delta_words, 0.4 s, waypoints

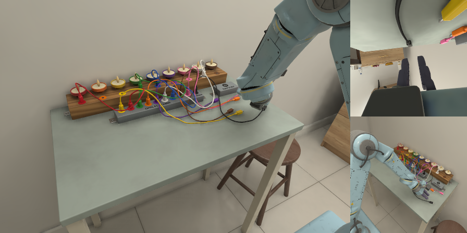R 319 398 634, 50 64 58, -75 0 66, 18. Base. Camera 1244, 1 60 80, 100 -2 0

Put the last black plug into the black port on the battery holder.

R right 26 down 39 away 25 ccw 4 open 1 B500500500
